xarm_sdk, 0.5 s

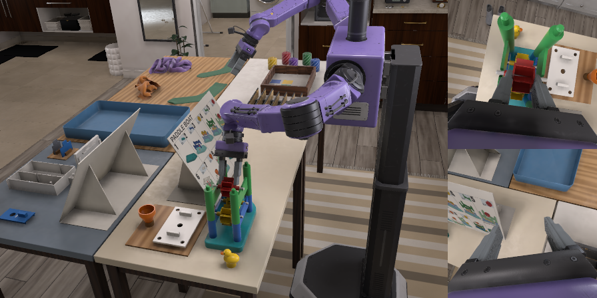R 549 -195 324, 52 25 -82, 44 -90 0, 80. L 386 422 185, -1 50 -86, 100 1 -1, 37. Base. Camera -4 1512 963, 30 -81 -50, -95 -30 -7
right.set_servo_cartesian([549.3, -195.4, 323.5, -180.0, -35.1, 25.8])
right.set_gripper_position(721)
left.set_servo_cartesian([385.5, 422.3, 184.5, -179.6, -30.1, 90.5])
left.set_gripper_position(334)
base.move(0.0, 0.0, 0.0)

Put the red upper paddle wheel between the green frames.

right.set_servo_cartesian([549.2, -195.3, 323.6, -180.0, -35.1, 25.8])
left.set_servo_cartesian([385.5, 422.5, 177.8, -179.7, -30.1, 90.5])
left.set_gripper_position(244)
base.move(-0.1, 0.0, 0.0)
